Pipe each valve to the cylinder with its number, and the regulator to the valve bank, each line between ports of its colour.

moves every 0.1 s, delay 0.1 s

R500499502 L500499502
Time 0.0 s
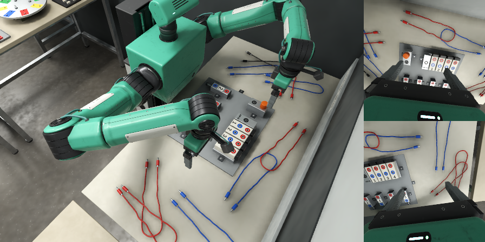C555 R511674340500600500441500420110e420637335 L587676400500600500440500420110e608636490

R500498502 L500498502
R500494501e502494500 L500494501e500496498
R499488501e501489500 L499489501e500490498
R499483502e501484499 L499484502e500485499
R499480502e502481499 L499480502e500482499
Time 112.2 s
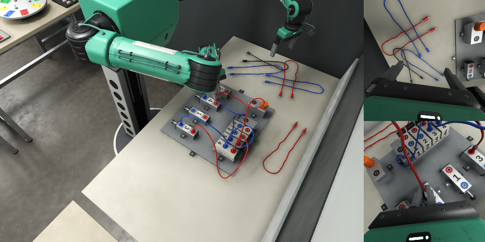C555 R539719434523582448408500460011e512628383 L617688481500600500413500450110e581620566

hold
hold
hold
hold
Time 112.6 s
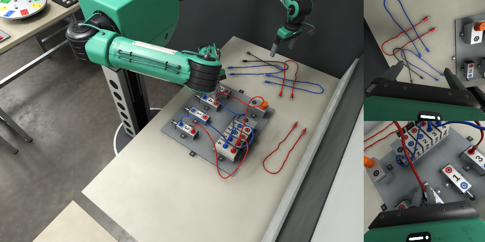C555 R539719434523582448408500460011e512628383 L617688481500600500413500450110e581620566

hold
hold
hold
hold
R498502500e499508498
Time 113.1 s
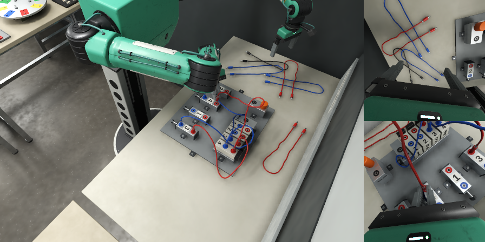C555 R539719434523582448408500460011e512628383 L617688481500600500413500450110e581620566

R498505500e498514496
R498506499e498514497
R499505499e498512497
R498504500e498511497
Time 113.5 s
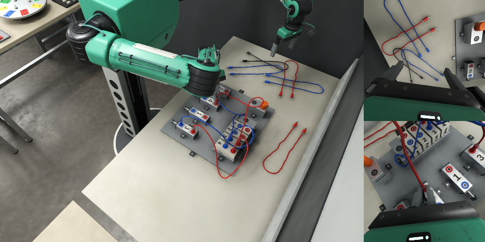C555 R539721434523582448408500460011e511632382 L618688481500600500413500450110e581620566

R499503500e499507499
R499502500e500503501
R499502500e501501503
R498501500e500501500
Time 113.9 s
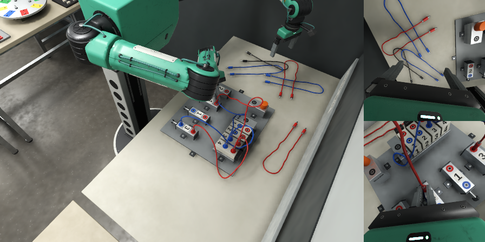C555 R539722434523582448408500460011e511635381 L617688481500600500413500450110e581620566

hold
hold
hold
R498504500e499507499
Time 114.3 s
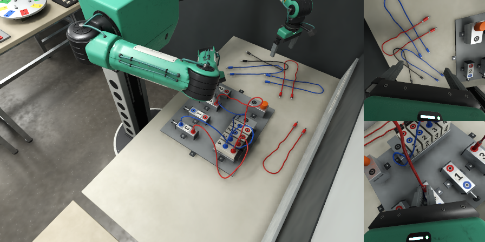C555 R539723434523582448408501460011e511635381 L618688481500600500413500450110e581620566

R498508500e497515497
R498510500e496518496
R498511500e496518497
R498513499504500502500
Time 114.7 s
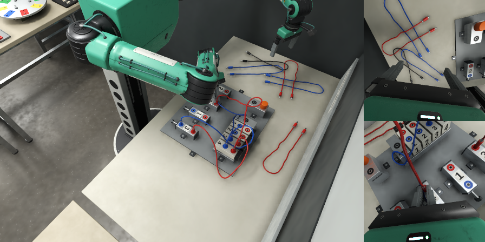C555 R539724434523582447408501460011e510639381 L617688481500600500413500450110e581620566

R499515499506500503500
R498513499500500501500
R498513500495500498500
R498512500498500499500
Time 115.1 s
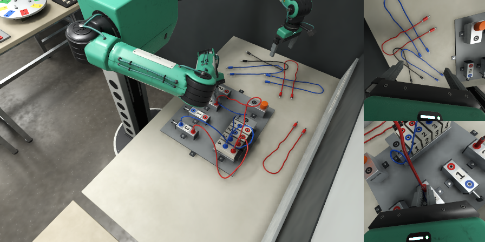C555 R539726434523582447408501460012e509642381 L617688481500600500413500450110e581620566

R498512499505500502500
hold
hold
hold
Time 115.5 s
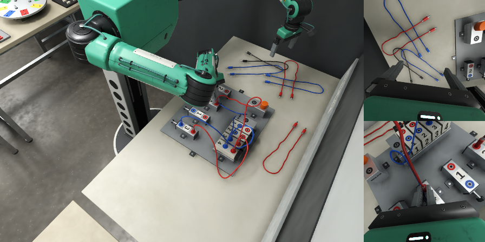C555 R539726434524580446408501460011e510642381 L617688481500600500413500450110e581620566

R498508499503500502500
R498504499
R498501499
R498498499
hold
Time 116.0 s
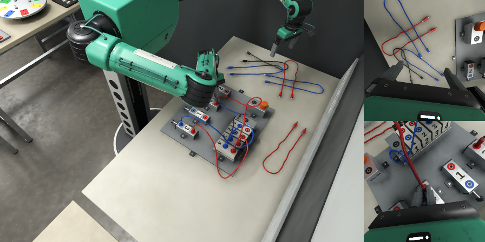C555 R539726434523582447408500460011e509642380 L618688481500600500413500450110e581620566

hold
R498498500499500500510
R498498500499500500508
hold
